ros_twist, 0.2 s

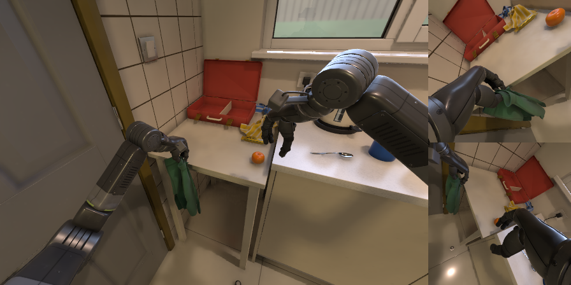R 541 -6 1051, 0 0 -100, 82 57 0, 46, tips 15 17 124, 24 77 125, 6 78 125, -10 40 66, -21 39 60. L 582 313 892, 10 -1 -99, -99 9 -10, 0, tips 16 -40 123, 24 -56 125, 5 -55 124, -10 -43 56, -22 -42 51. Base. Head 17 29. Camera 135 29 1329, 78 26 -57, 30 -95 -3

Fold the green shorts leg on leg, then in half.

right_twist: {linear: {x: 0.000, y: 0.000, z: 0.000}, angular: {x: 0.00, y: 0.00, z: 0.00}}
right_gripper: {position: 0.046}
right_thumb: {thumb_x: 0.000, thumb_y: 0.000, thumb_z: 0.000}
right_index: {index_x: 0.000, index_y: 0.000, index_z: 0.000}
right_middle: {middle_x: 0.000, middle_y: 0.000, middle_z: 0.000}
right_ring: {ring_x: 0.000, ring_y: 0.000, ring_z: 0.000}
right_little: {little_x: 0.000, little_y: 0.000, little_z: 0.000}
left_twist: {linear: {x: 0.028, y: -0.004, z: -0.015}, angular: {x: 0.00, y: 0.00, z: 0.00}}
left_gripper: {position: 0.000}
left_thumb: {thumb_x: 0.000, thumb_y: 0.000, thumb_z: 0.000}
left_index: {index_x: 0.000, index_y: 0.000, index_z: 0.000}
left_middle: {middle_x: 0.000, middle_y: 0.000, middle_z: 0.000}
left_ring: {ring_x: 0.000, ring_y: 0.000, ring_z: 0.000}
left_little: {little_x: 0.000, little_y: 0.000, little_z: 0.000}
cmd_vel: {linear: {x: 0.000, y: 0.000}, angular: {z: 0.00}}
head: {pan: 0.00, tilt: 0.00}
